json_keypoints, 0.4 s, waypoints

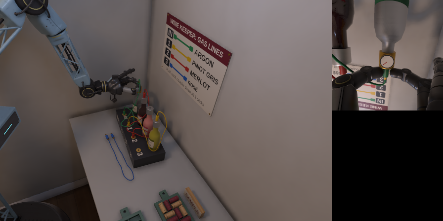R 633 586 274, 93 36 -6, -36 93 -3, 13, tips 0 -21 157, 30 115 165, 0 15 159, -30 113 166. Base. Camera 677 -432 942, 10 76 -64, 99 -3 12
{"arm": {"points": [521.5, 543.6, 280.9, 639.3, 571.1, 274.2, 627.5, 601.9, 273.1], "thumb": [0.0, -21.4, 157.4], "index": [30.3, 114.9, 165.1], "middle": [0.0, 14.8, 159.0], "ring": [-30.3, 113.5, 165.5]}, "base": [0.0, 0.0, 0.000]}

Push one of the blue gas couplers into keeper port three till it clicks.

{"arm": {"points": [521.4, 543.6, 280.8, 641.6, 564.9, 274.6, 625.0, 608.1, 273.1], "thumb": [0.0, -26.5, 157.6], "index": [30.3, 124.9, 157.0], "middle": [0.0, 23.8, 159.5], "ring": [-30.3, 124.4, 157.2]}, "base": [-0.1, 0.0, 0.000]}
